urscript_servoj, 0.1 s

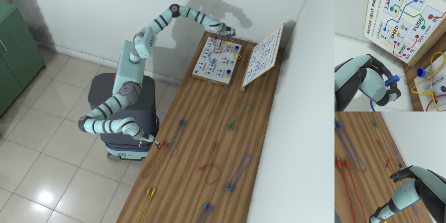R joints -61 56 98 122 132 -89 15, 244 -551 191, -1 -15 -99, 100 -1 -1, 81, tips 13 -10 103, 18 89 104, 3 90 105. L joints 131 68 -121 73 -122 50 -153, 750 384 180, 23 40 -89, -97 5 -23, 2, tips 15 -26 90, 16 -44 92, 5 -38 53. Torso joints 120. Base. Camera 404 -1315 1621, -4 57 -82, 100 6 -1
servoj([-1.0733, 0.9774, 1.7163, 2.1296, 2.2966, -1.5461, 0.2571]) # right
rq_move(0) # right
set_thumb([0.013, -0.010, 0.103]) # right
set_index([0.018, 0.089, 0.104]) # right
set_middle([0.003, 0.090, 0.105]) # right
servoj([2.2796, 1.1932, -2.1037, 1.2789, -2.1254, 0.8713, -2.6762]) # left
rq_move(248) # left
set_thumb([0.015, -0.026, 0.090]) # left
set_index([0.016, -0.044, 0.092]) # left
set_middle([0.005, -0.038, 0.053]) # left
set_torso([0.120])
set_base([0.000, 0.000, 0.0000])

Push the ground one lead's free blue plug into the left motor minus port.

servoj([2.2469, 1.1353, -2.1526, 1.2443, -2.1738, 0.8494, -2.7708]) # left
rq_move(255) # left
set_thumb([0.018, -0.046, 0.078]) # left
set_index([0.020, -0.025, 0.075]) # left
set_base([0.000, 0.000, 0.0001])
